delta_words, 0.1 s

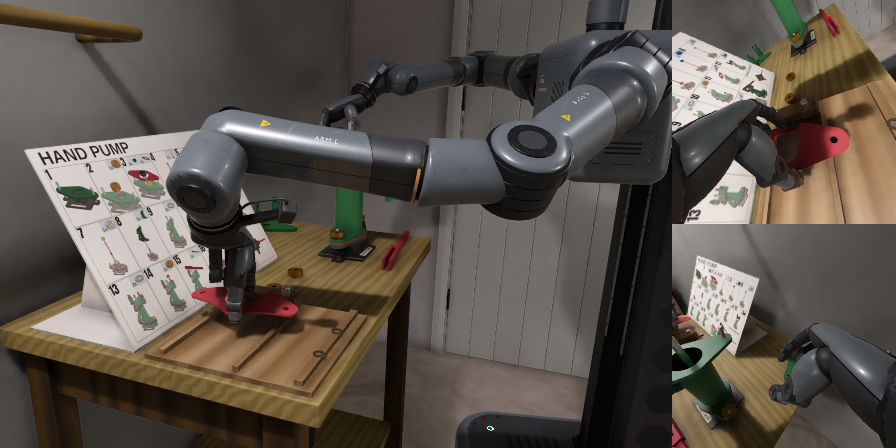R 6 123 1173, 0 87 -50, -100 0 0, 23, tips 16 19 124, 26 73 125, 6 44 75, -13 40 66. L -132 288 649, 0 100 0, 8 0 -100, 45, tips 17 -5 124, 27 -88 125, 6 -44 72, -13 -40 64. Base. Camera 326, 0 26 97, 100 -1 0

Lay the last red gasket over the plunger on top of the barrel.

R right 0 open 1t500500500i500500500m500500499r500500500 L right 4 up 22 away 15 tipaway 0 close 1t500499500i500501500m500500501r500500501 B500500500
